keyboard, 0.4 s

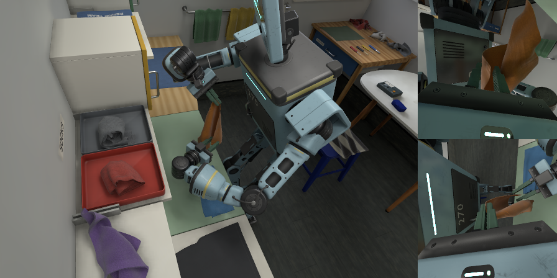R 94 633 751, 66 74 -14, -70 54 -47, 2. L 103 836 718, 65 7 75, -76 -1 65, 26. Base. Camera 1012, 7 75 66, 100 -10 0

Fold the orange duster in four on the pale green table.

R> x2
